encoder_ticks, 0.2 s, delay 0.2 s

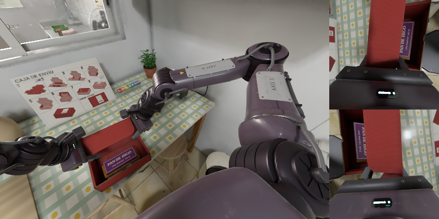R joints 111 57 -115 124 -46 0 61, 464 -99 134, 28 44 -85, 95 2 32, 59. L joints 111 50 -113 125 -48 -4 71, 460 64 142, 31 -41 -86, -94 -2 -33, 60. Torso joints 628. Base. Camera 119 -46 591, 58 -39 -72, -56 -83 0
3309,2692,739,3456,1522,2050,2747,59,3312,2611,765,3465,1504,2006,2859,60,628,0,0,2048

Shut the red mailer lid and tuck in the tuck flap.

3308,2708,742,3493,1515,2033,2760,59,3306,2623,765,3494,1497,1997,2871,58,628,0,0,2048
